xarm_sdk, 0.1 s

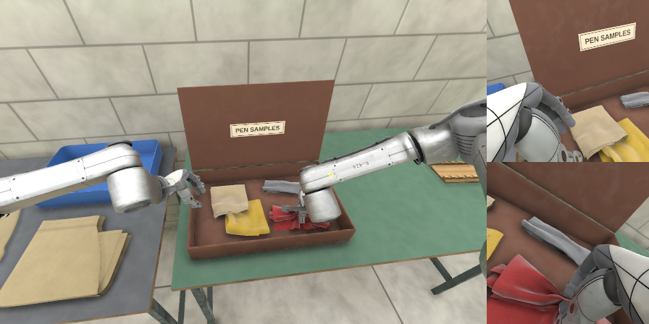R 533 -262 853, 0 0 -100, 95 -31 0, 0, tips 17 37 123, 20 53 123, 7 49 68, -11 46 60. L 540 74 994, 0 -44 -90, -100 0 0, 35, tips 14 -25 134, 25 -76 135, 7 -76 135, -11 -44 72. Base. Camera 135 -10 1511, 72 -9 -69, -12 -99 0
right.set_servo_cartesian([533.5, -261.5, 853.2, -179.9, 0.0, 72.1])
right.set_gripper_position(0)
right.move_thumb(17.4, 37.0, 122.7)
right.move_index(20.2, 53.2, 122.7)
right.move_middle(6.9, 48.7, 67.6)
right.move_ring(-11.5, 46.5, 59.9)
left.set_servo_cartesian([540.2, 74.1, 994.0, 179.9, -26.0, -89.9])
left.set_gripper_position(285)
left.move_thumb(14.4, -25.3, 134.1)
left.move_index(25.3, -76.3, 135.4)
left.move_middle(6.7, -76.3, 135.3)
left.move_ring(-10.8, -43.6, 71.6)
base.move(0.0, 0.0, 0.0)

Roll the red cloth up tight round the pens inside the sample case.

right.set_servo_cartesian([533.4, -261.4, 858.6, -179.9, 0.0, 72.0])
right.move_thumb(19.4, 54.0, 115.7)
right.move_index(23.3, 39.1, 114.4)
right.move_middle(6.9, 48.8, 68.3)
right.move_ring(-11.5, 46.5, 59.8)
left.set_servo_cartesian([540.1, 74.0, 994.0, 179.9, -26.0, -89.9])
left.move_thumb(14.6, -25.4, 134.1)
left.move_index(26.0, -76.2, 135.8)
left.move_ring(-10.8, -43.8, 71.0)
base.move(0.0, 0.1, 0.0)
